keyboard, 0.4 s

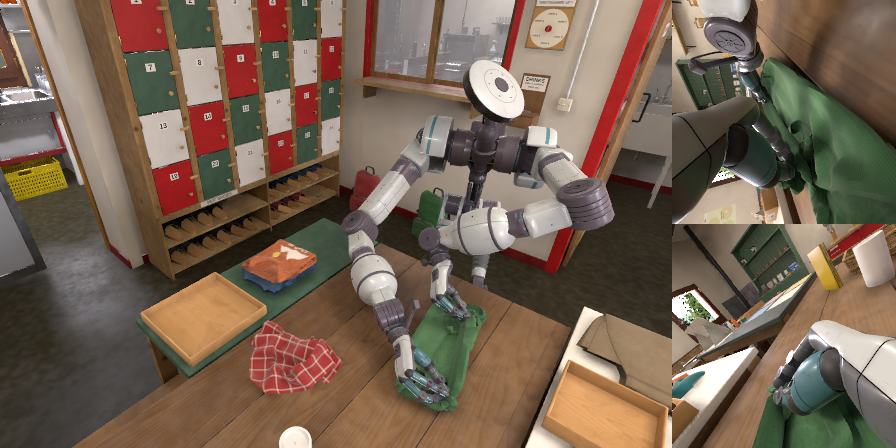R 285 864 621, 76 38 -53, -56 -4 -83, 0, tips 21 43 154, 31 62 155, 6 61 154. L 416 843 887, 68 56 -48, 61 -6 79, 0, tips 21 -45 154, 30 -66 156, 6 -63 156. Base. Camera 902, 1 51 86, 100 -2 0

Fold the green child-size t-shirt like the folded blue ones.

R> d14 r2 s9 i1 j2 L> d17 r1 s11 j1
